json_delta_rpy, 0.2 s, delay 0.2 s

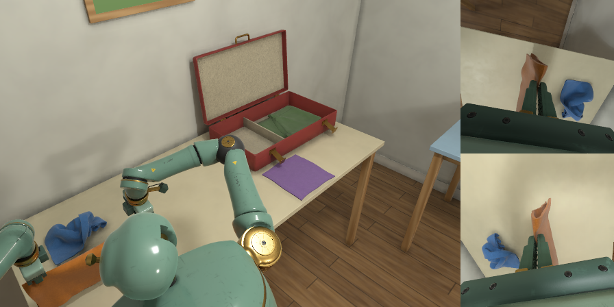R 523 -123 201, 24 -1 -97, -97 0 -24, 4. L 524 206 201, 24 2 -97, 97 0 24, 5. Base. Camera -319 163 1037, 63 -52 -57, -65 -76 -4

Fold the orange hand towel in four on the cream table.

{"right": {"position": {"x": 0.3, "y": 0.1, "z": -0.3}, "grip": 0.01}, "left": {"grip": 0.06}}
